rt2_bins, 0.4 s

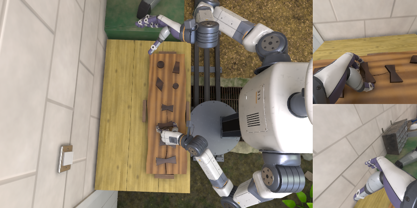R 535 -251 1280, 82 36 -45, 40 -92 1, 96, tips 15 -12 123, 21 106 124, 4 106 125, -13 107 122, -28 104 102. L 437 42 912, 13 -53 -84, -98 -20 -3, 47, tips 17 -5 125, 15 -89 126, 7 -45 63, -10 -43 56, -22 -42 51. Base. Camera 490 116 1974, 0 -17 -98, -100 -2 1

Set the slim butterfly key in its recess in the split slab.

0 128 128 128 128 128 128 0 128 128 128 128 128 128 128 128 128 128 128 128 128 128 128 128 129 125 128 128 128 170 129 128 128 128 128 128 128 128 128 128 128 128 128 128 128 128 128 128
